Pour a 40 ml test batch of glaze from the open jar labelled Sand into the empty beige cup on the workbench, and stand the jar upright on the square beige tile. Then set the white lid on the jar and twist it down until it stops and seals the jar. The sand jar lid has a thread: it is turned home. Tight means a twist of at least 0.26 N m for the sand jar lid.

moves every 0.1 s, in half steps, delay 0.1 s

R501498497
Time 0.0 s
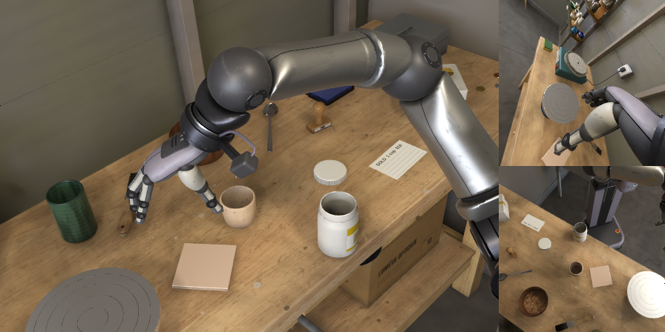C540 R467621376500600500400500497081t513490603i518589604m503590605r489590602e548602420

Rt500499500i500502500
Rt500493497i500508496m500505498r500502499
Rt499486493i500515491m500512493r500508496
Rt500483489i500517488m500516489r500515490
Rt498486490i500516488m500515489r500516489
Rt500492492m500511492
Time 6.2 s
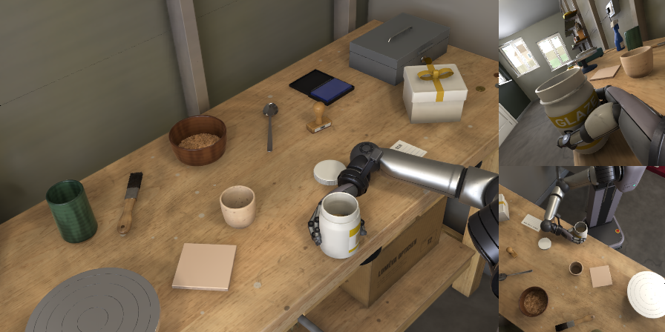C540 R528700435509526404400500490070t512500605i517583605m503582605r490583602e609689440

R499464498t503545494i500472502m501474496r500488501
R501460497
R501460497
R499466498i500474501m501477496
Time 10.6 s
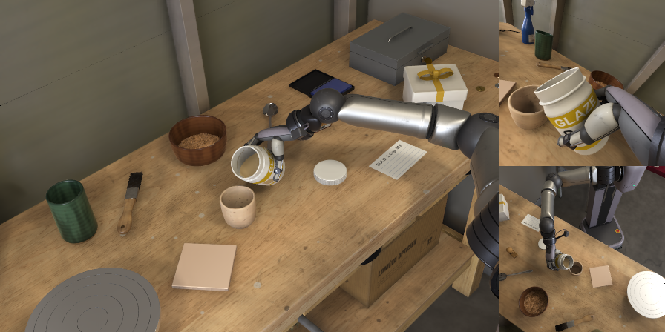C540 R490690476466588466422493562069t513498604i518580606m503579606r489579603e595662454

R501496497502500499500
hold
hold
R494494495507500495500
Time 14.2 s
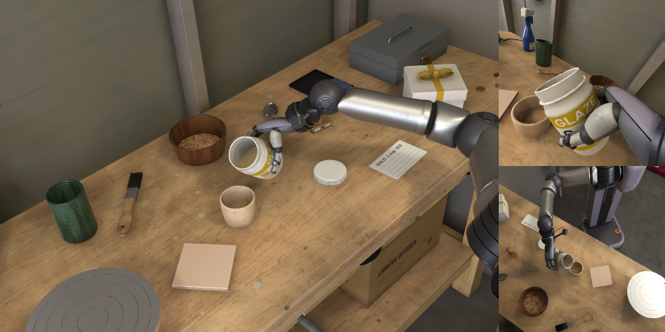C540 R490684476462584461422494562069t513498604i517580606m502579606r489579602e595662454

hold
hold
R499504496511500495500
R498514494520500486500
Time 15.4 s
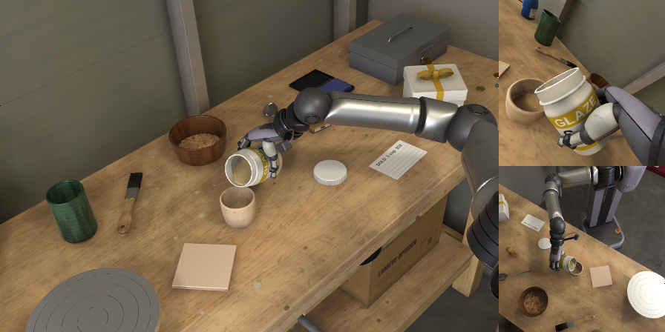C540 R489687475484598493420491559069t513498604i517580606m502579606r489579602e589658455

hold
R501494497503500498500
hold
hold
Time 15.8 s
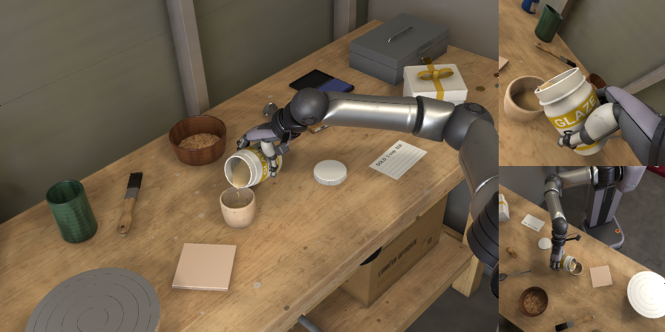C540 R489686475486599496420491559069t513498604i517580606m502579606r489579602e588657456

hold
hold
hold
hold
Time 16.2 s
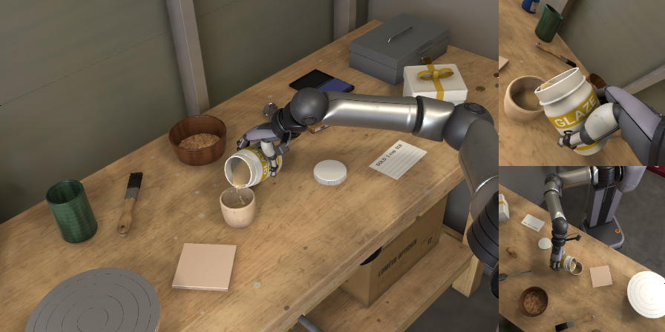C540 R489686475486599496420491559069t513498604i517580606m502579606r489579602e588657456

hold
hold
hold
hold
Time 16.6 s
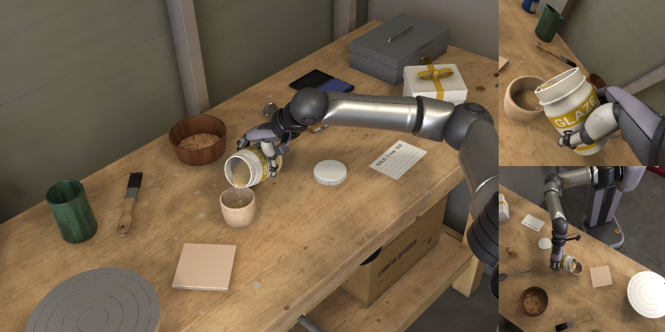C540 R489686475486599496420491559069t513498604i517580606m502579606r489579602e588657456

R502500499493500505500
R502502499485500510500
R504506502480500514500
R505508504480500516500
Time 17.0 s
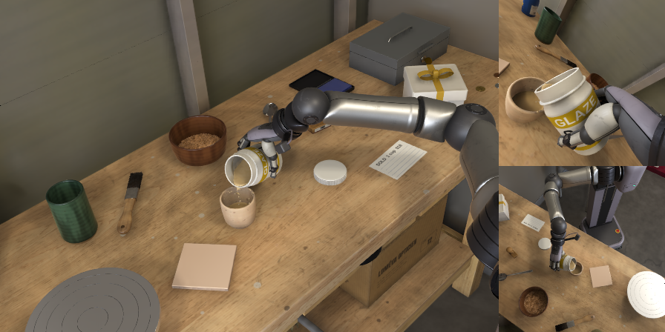C540 R489687475482598489420492560069t513498604i517580606m502579606r489579602e590658455

R506510505478500517500
R506510505477500516500
R506500505477500516500
R506490505479500515500
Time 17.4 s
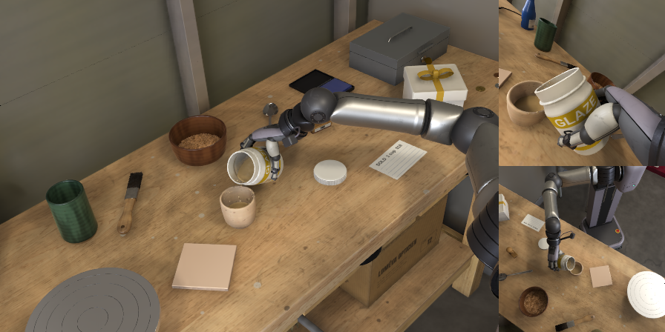C540 R490689475474594478421492561069t513498604i517580606m502579606r489579602e592660455

R505480504483500514500
R504478502485500510500
hold
hold
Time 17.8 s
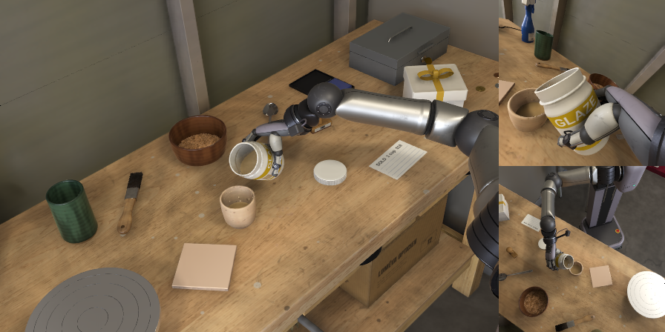C540 R490686476467589468421493562069t513498604i517580606m502579606r489579602e594661454

hold
hold
hold
hold
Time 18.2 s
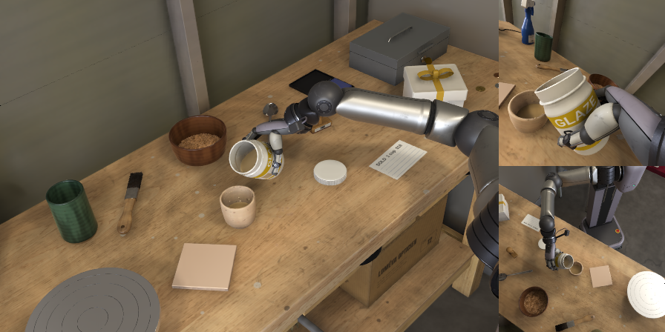C540 R490686476466588467422493562069t513498604i517580606m502579606r489579602e594661454

hold
hold
Re503490501
Re501482502
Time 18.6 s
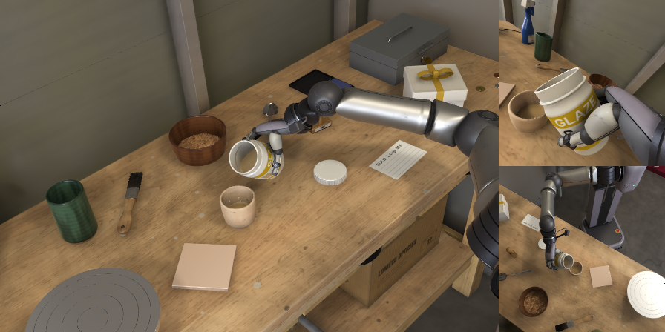C540 R490686476466588467422493562069t513498604i517580606m502579606r489579602e594661454

Re504472502
Re504468502
Re504466502
Re504468502
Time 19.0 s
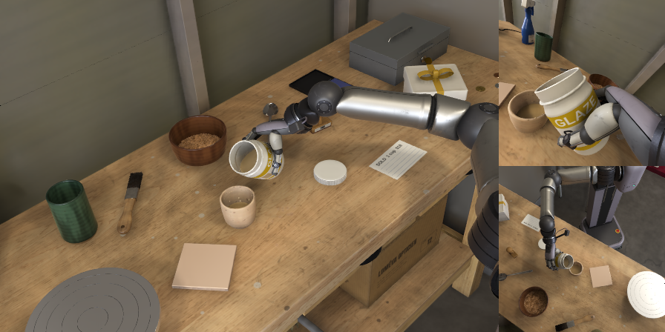C540 R490686476466588467422493562069t513498604i517580606m502579606r489579602e595657455

hold
hold
R502494499497500502500
R504488502490500507500
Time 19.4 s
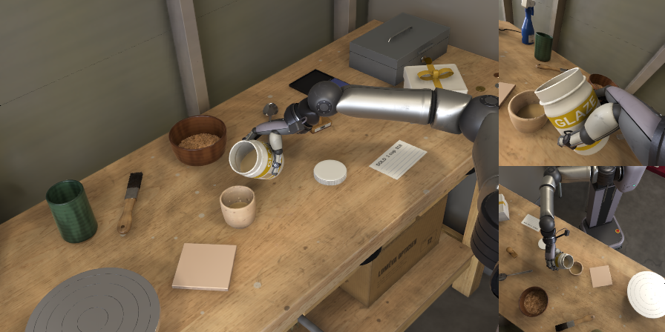C540 R490686476466588467421493562069t513498604i517580606m502579606r489579602e595653455

R507482507483500514500
R508476509476500519500
R510472510473500521500
R510470510469500521500
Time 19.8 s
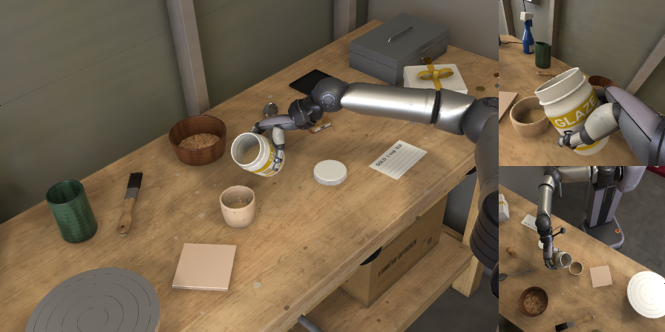C540 R491683477459581458422493562069t513498604i517580606m502579606r489579602e597654454

R509470506467498523500e509494499
R508472497465498524500
R504474481467498523500
R497478461467496523500
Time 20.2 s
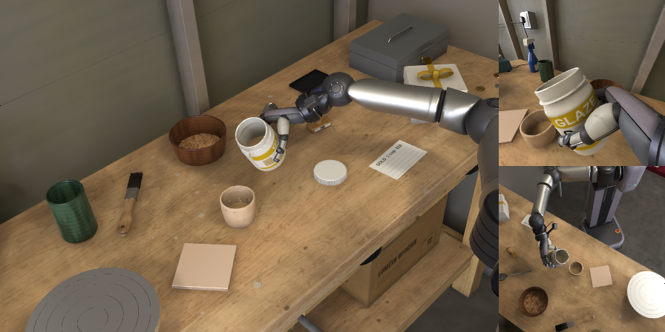C540 R492678478450565443422495563069t513498604i517580606m502579606r489579602e599655454

R491482436466492521500
R485488418466492521500
R480490400466492521500
R474494387466494521500
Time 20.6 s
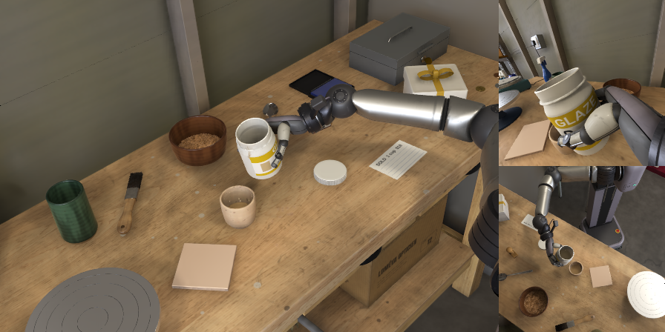C540 R490675467445545430421497561069t513498604i517580606m502579606r489579602e601658453

R466498386472502519500
R458502393477514516500
R456504411486526512500
R458506432490534507500
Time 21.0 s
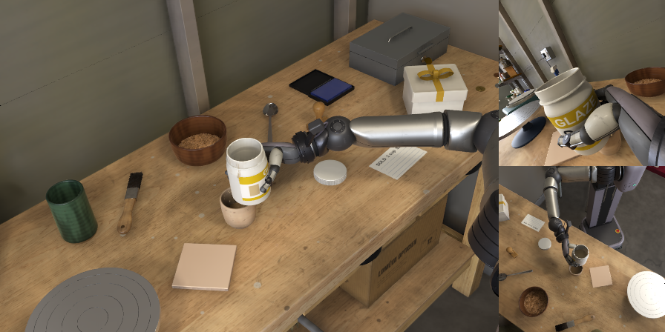C540 R483675446437526427424499565069t513498604i517580606m502579606r489579602e602660453

R460506448496538505500
R460508455498540504500e445430511
R457510459499540503500
R460512462500542500500
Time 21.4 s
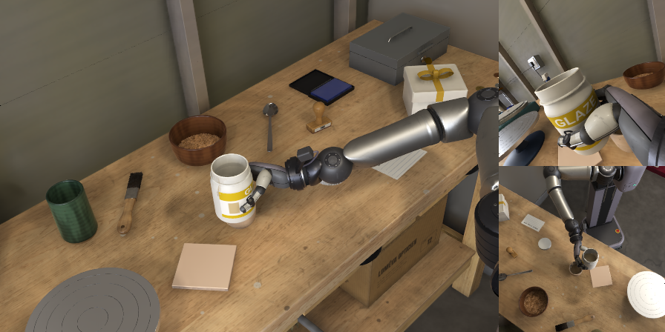C540 R475676438421522443441498581069t513498604i517580606m502579606r489579602e594648455

R459514465501542497500
R460516462501542497500
R460524462501540497500
R458532463500540500500
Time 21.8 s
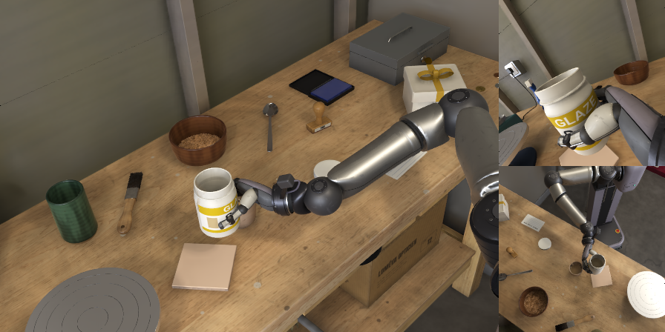C540 R467679433410523464463499593069t513498604i517580606m502579606r489579602e581651456

R462540465500538500500
R464546469500534500500
R471544476500528500500
R477538480500520500500
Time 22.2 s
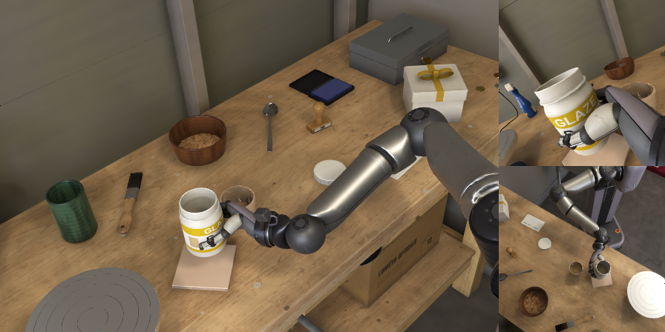C540 R461686429405524481480499598069t513498604i517580606m502579606r489579602e568657454

R485526486501514502500
hold
hold
R503498498500500500500
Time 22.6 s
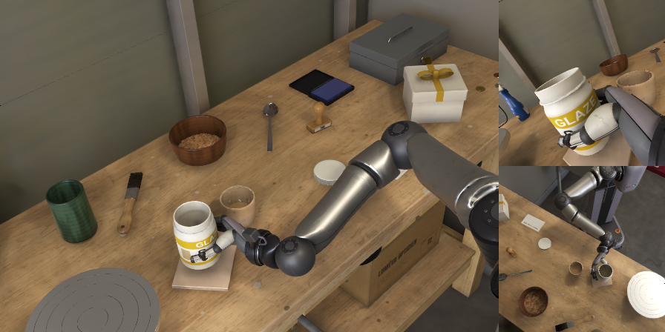C540 R458691427403523489488499599069t513498604i517580606m502579606r489579602e560662452

hold
hold
R501496497
hold
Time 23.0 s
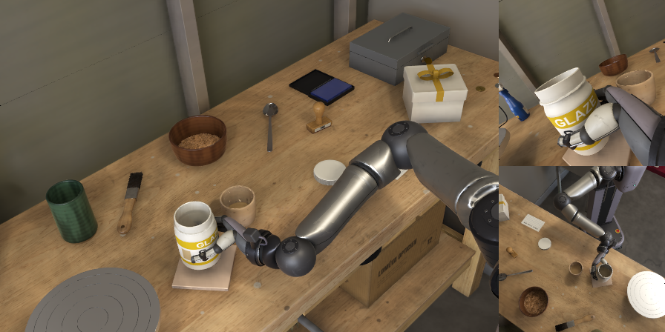C540 R459691427403523489488499599069t513498604i517580606m502579606r489579602e560662452

R501494497
hold
hold
R502496499
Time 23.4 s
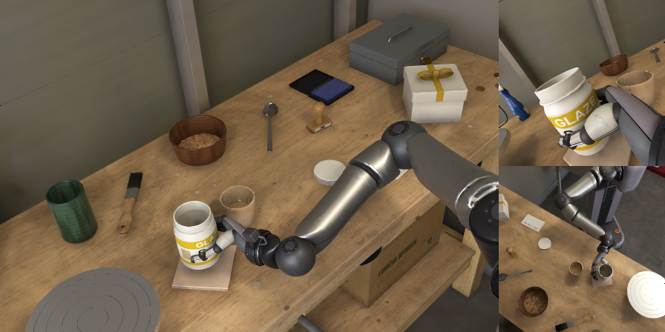C540 R459691427403523489488499599069t513498604i517580606m502579606r489579602e559662452

hold
hold
R501506497
R501516497
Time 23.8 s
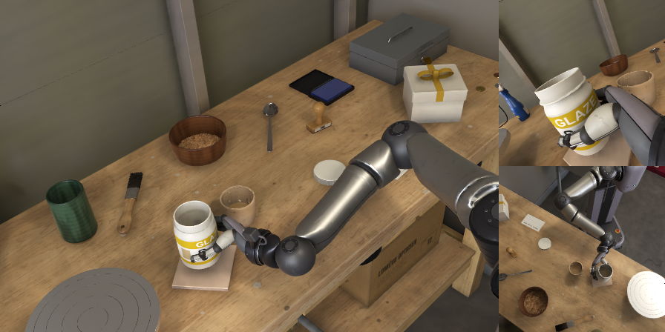C540 R459691427403523489488499599069t513498604i517580606m502579606r489579602e559662452

R501524497
R501526497
R501524497
R501520497e499512498
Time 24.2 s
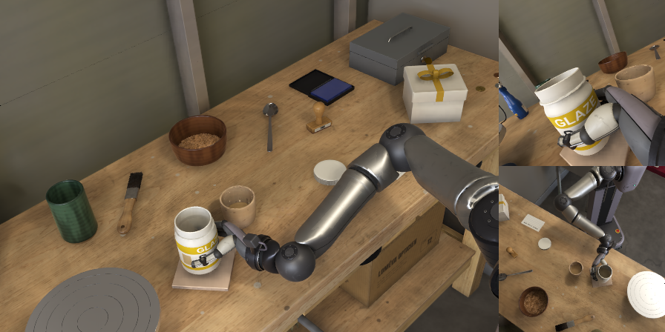C540 R458695427403523489488499599069t513498604i517580606m502579606r489579602e559663451

R502514496e502512499
R502510499t502538497i500480501m501484498r501495500
R502504499t500513501i500493501m500495500r500498500
Rt500499500i500501500m500501500r500501500
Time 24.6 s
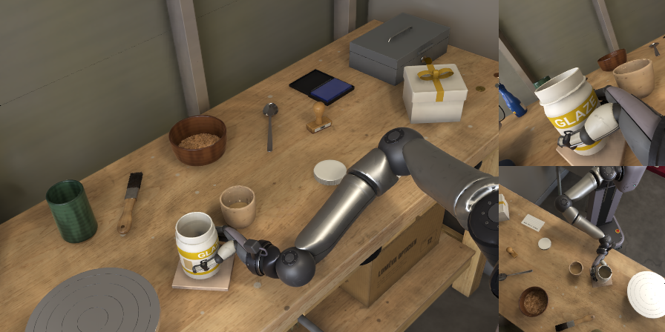C540 R458698427403523489488499599070t513497604i517580606m502579606r489579602e558665451

Rt500499500i500502500m500502500r500502500
Rt500498500i500503500m500503500r500504500
Rt500498500i500502500m500504500r500505500
Rt500491498i500511496m500513498r500512498
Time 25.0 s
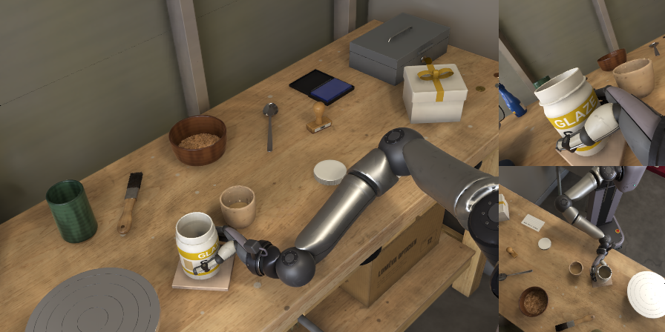C540 R458698427403523489488499599078t512493603i517585605m502582606r489582602e558665451

Rt500484493i501518491m501517494r500515495
Rt499485491i501517489r500513495
Rt500494496i501506496
Rt500501500i500499501
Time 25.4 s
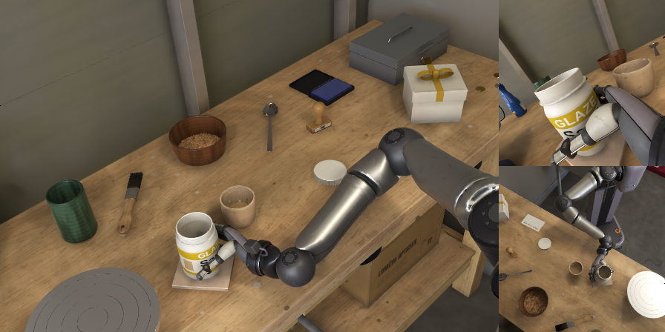C540 R458698427403523489488499599081t512477596i518602596m503599600r489598598e558665451

Rr501501499
hold
Ri500498500
Ri500499500
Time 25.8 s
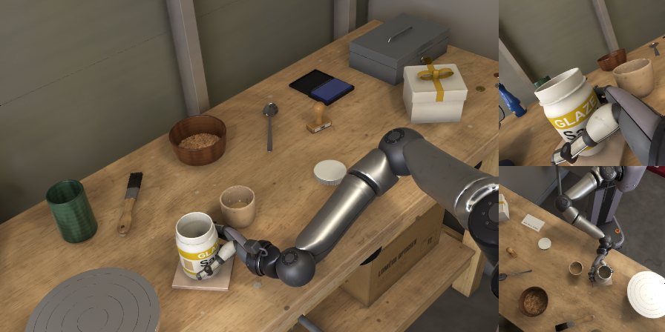C540 R458698427403523489488499599081t512480598i518599599m503599600r490599597e558665451

hold
hold
hold
hold
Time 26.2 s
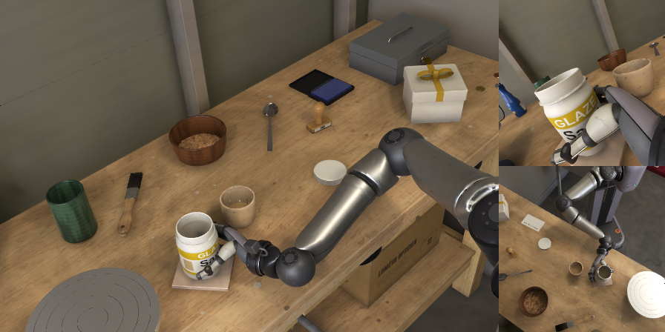C540 R458698427403523489488499599081t512480598i518599599m503599600r490599597e558665451

R502500499
hold
hold
R512480499499500496500
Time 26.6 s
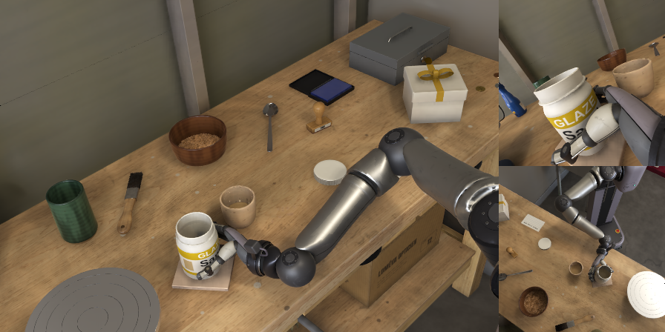C540 R459698427403523489488499599081t512480598i518599599m503599600r490599597e558665451

R523458501500500490500
R540430509500498483500
R555416516503498476500
R568410529504496471500
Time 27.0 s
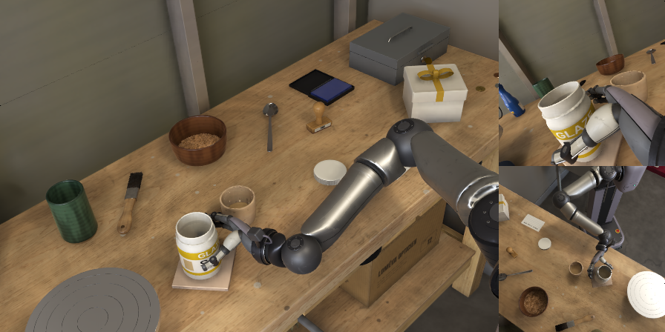C540 R464689429406531489488500599081t512480598i518599599m503599600r490599597e565659454

R579416538505494465500
R586430548507490461500
R588444554508488458500
R585462561510486457500
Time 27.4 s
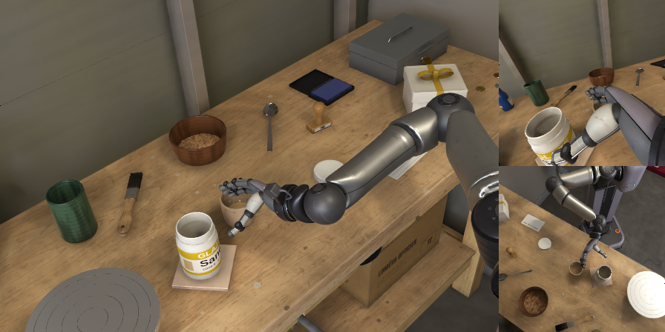C540 R477678435414549487484499599081t512480598i518599599m503600600r490599597e579651456

R578474565511486459500
R572484570513486459500e590464480
R568488572513486459500e576464477
R567492573513486459500e565462475
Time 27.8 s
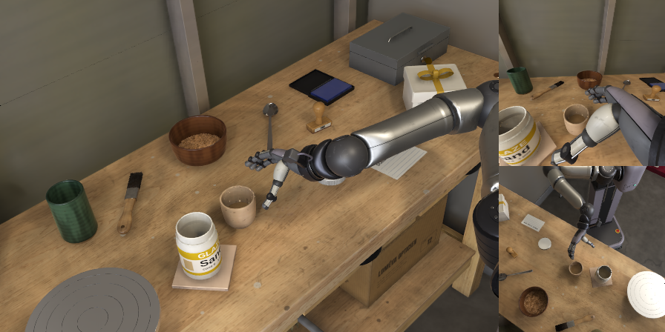C540 R492674449432572484475498597081t512480598i518599599m503600600r490599597e601643453

R566492571515484461500e558466475
R566494571515484461500
R564496573515484461500t500503502i500495503m500495503r500496503
R565498574513484459500t500505502r500495503
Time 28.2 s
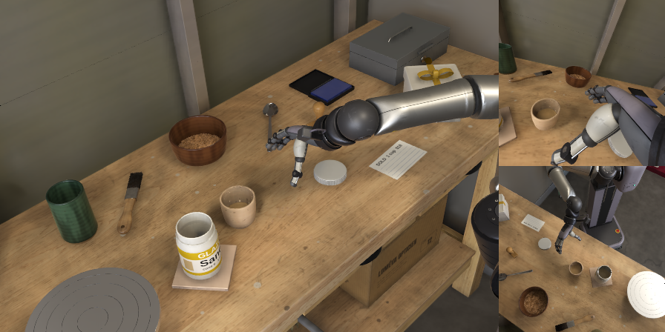C540 R503673460449585485466497594081t512480598i518599599m503599600r490599597e608639449

R565502574515484458500i500495503m500495503r500495503
R564508573516484460500
R563520571516484460500
R562542569516486463500t500501501
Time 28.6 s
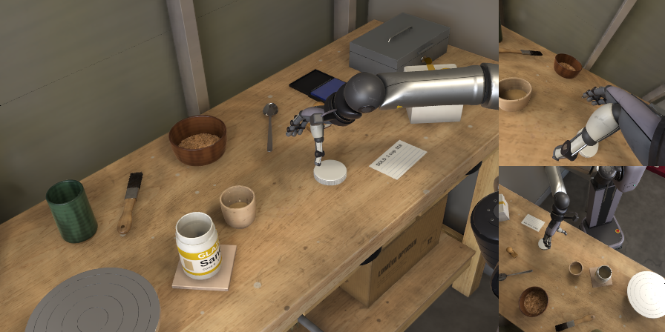C540 R517675475475596490456498590081t512485600i517593602m503594603r490594600e613635446

R558562567517486464500t500498499i500498500m500499500
R548572557516488470500t501507502i500493502m500496501e496488498
R539572543513490477500t501500500i500499500m500499500
R529564531509494482500t500508503i500496502m500497501
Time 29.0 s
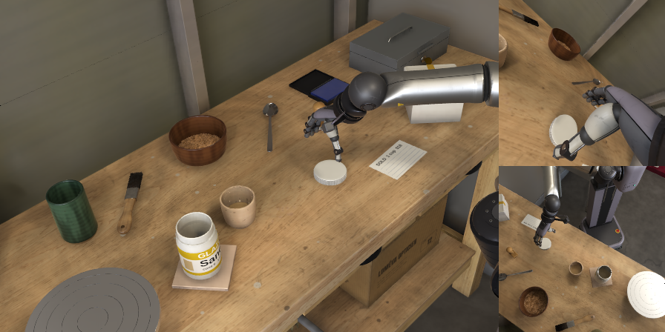C540 R526687486494600497449500586081t513488601i517589603m503591604r490594600e613633446

R522550521507496488500t500498500i500504499m500502500
R512530514504498492500t500504501i500501500m500499500
R505514504t500496499i500504499m500502500
Rm500502499
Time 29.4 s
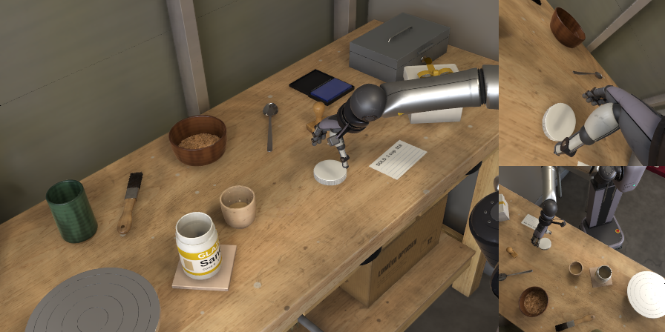C540 R530693489500600500448500585081t513489602i517592603m503592604r490594600e613633446

hold
hold
hold
R499498498
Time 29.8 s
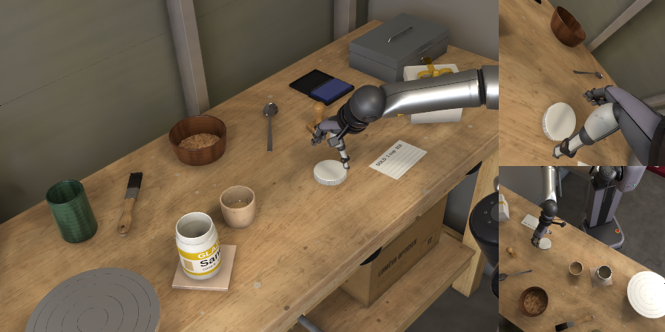C540 R530694489500600500448500585081t513486601i517593602m503594603r490594600e613633446

hold
R497498499
hold
hold
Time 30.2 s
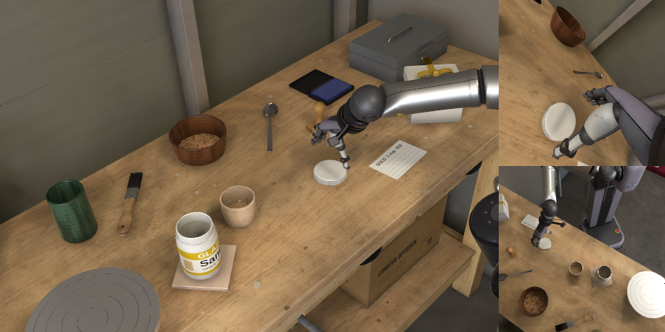C540 R529694489500600500448500585081t513486601i517593602m503594603r490594600e612634446

R498498497
hold
hold
R499514498
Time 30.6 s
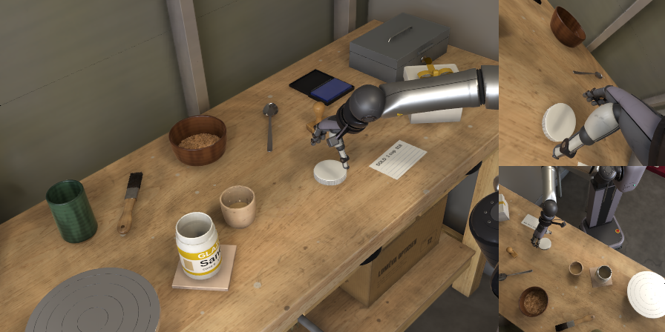C540 R529693489500600500448500585081t513486601i517593602m503594603r490594600e612634446

R499528498
R499544498
R499548498
R499544498
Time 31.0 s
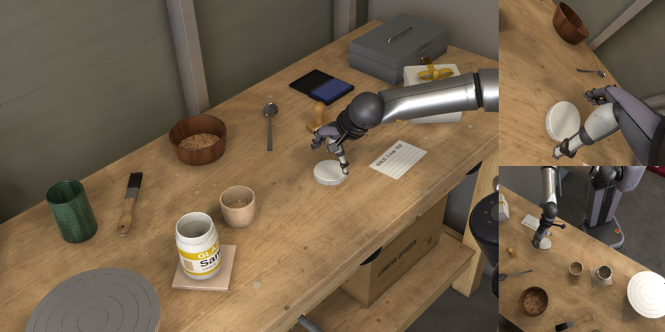C540 R529700489500600500448500585081t513486601i517593602m503594603r490594600e611635447

R501538497t500503502i500496502m500496502r500496502
R498528497t500505502i500495502m500499500
R499520498t500516504i500490504m500496501
R499510498t500505502i500497501m500499500
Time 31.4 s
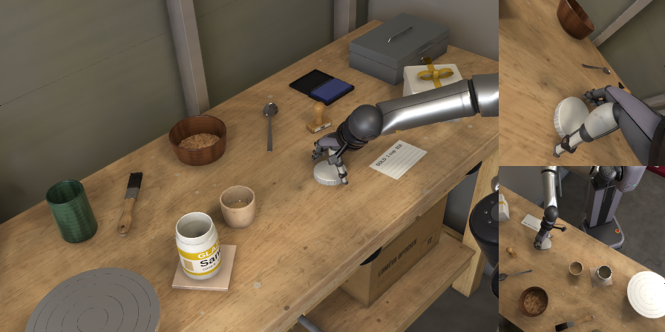C540 R529705489500600500448500585081t513489603i517589604m503592604r490591602e610636448

Rt500512503i500494502m500496502
Rt500493498i500504499m500499501
Rt500496499i500497500m500498501r500495500
Rt500501499i500498500m500494500
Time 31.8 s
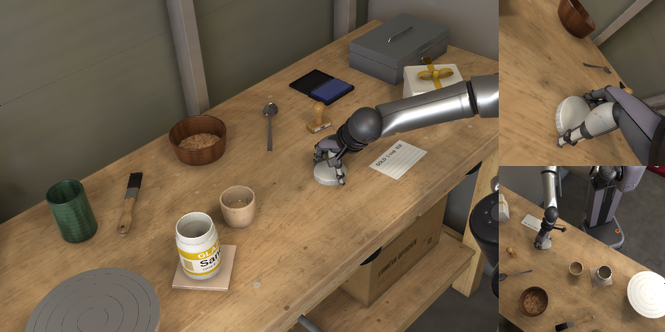C540 R529706489500600500448500585081t513493604i517586605m503589605r490589602e610636448

Ri500497500r500495500
Ri500501499m500495500r499495500
Rt500499500i500507498m500495500r499495500
Rm500495500r500495500
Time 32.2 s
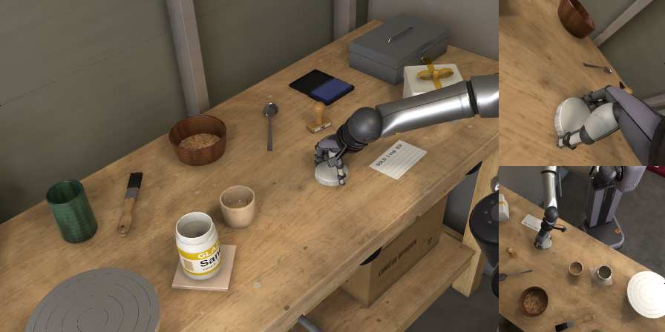C540 R529706489500600500448500585073t513496604i517581607m503583605r490583602e610636448

Rm500495500r500495500
Rm500495500r500495500
Rm500495500r500495500
Rt500510502i500496501m500498500r500501500
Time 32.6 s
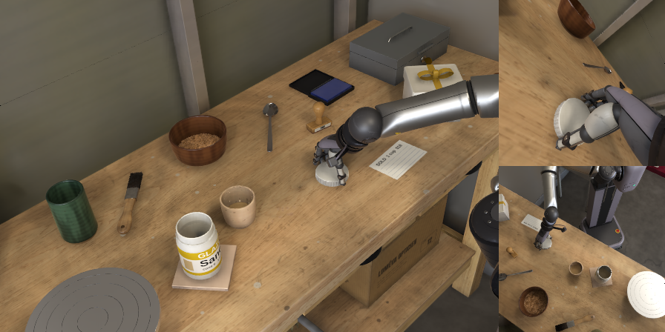C540 R529706489500600500448500585075t513494604i517586605m503577605r489576602e610636448

Rt501531501i500485503m500494500r500502500
Rt502548495i500476503m500488499
Rt502548492i500477501m500482498
hold
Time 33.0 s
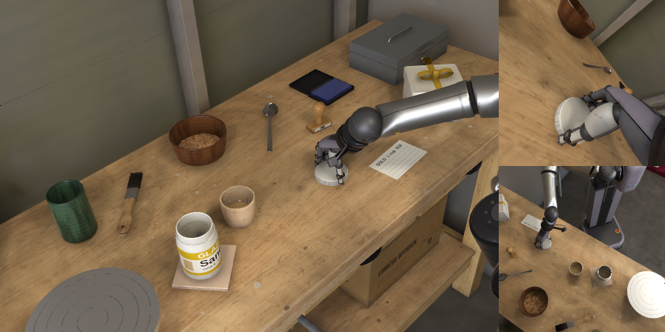C540 R529706489500600500448500585067t513500606i518580607m503579605r489578602e610636448

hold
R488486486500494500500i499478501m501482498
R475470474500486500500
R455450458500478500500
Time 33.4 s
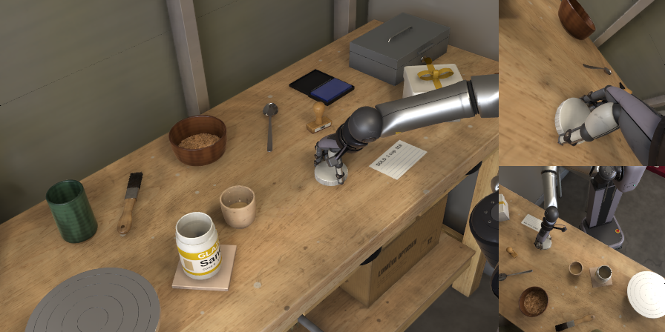C540 R528704487500600500445500584066t513500606i518579607m503579605r489578602e610636448

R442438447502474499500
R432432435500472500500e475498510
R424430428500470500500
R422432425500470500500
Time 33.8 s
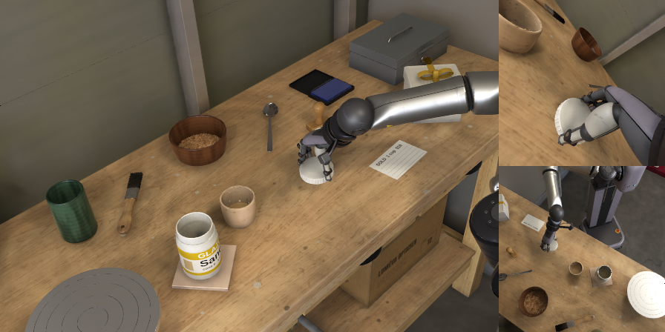C540 R518695479500600500434500575066t513500606i518579607m503579605r489578602e608636449

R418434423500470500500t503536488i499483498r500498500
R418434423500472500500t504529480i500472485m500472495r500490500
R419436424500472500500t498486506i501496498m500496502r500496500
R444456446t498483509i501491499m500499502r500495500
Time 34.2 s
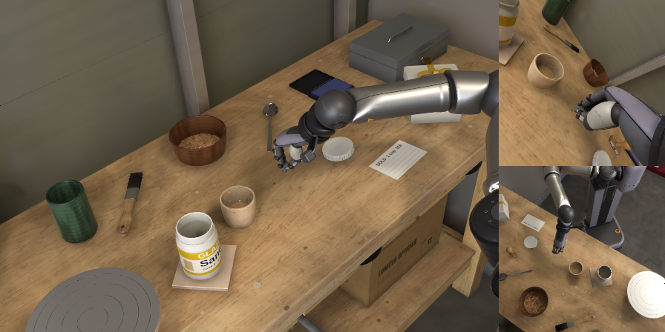C540 R505683466500600500422500562000t515549595i516552606m502550603r489572602e600638452

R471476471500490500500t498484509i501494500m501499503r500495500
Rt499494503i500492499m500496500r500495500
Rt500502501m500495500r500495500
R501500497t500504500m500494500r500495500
